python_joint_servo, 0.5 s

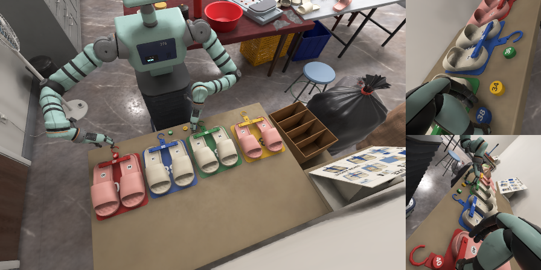R joints 32 73 -14 95 136 -93 -31, 466 -353 926, 1 1 -100, 25 97 2, 40, tips 12 13 104, 17 66 105, 3 66 106. L joints 35 38 -42 125 56 -96 67, 425 86 824, 0 0 -100, -88 48 0, 38, tips 12 -14 104, 18 -64 106, 3 -64 105. Torso joints 221. Base. Camera 988 -51 1715, -48 16 -86, 31 95 0
right.servo_j([0.551, 1.280, -0.243, 1.659, 2.369, -1.627, -0.536])
right.gripper.move(0.040)
right.move_thumb(0.012, 0.013, 0.104)
right.move_index(0.017, 0.066, 0.105)
right.move_middle(0.003, 0.066, 0.106)
left.servo_j([0.614, 0.672, -0.739, 2.186, 0.970, -1.675, 1.163])
left.gripper.move(0.038)
left.move_thumb(0.012, -0.014, 0.104)
left.move_index(0.018, -0.064, 0.106)
left.move_middle(0.003, -0.064, 0.105)
torso.move(0.221)
base.move(0.000, 0.000, 0.000)

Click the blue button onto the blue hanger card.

right.servo_j([0.552, 1.279, -0.244, 1.658, 2.368, -1.627, -0.536])
right.move_index(0.018, 0.065, 0.105)
right.move_middle(0.003, 0.066, 0.105)
left.servo_j([0.591, 0.667, -0.753, 2.165, 0.924, -1.628, 1.135])
left.gripper.move(0.021)
left.move_thumb(0.012, -0.022, 0.104)
left.move_index(0.018, -0.054, 0.106)
left.move_middle(0.003, -0.056, 0.105)
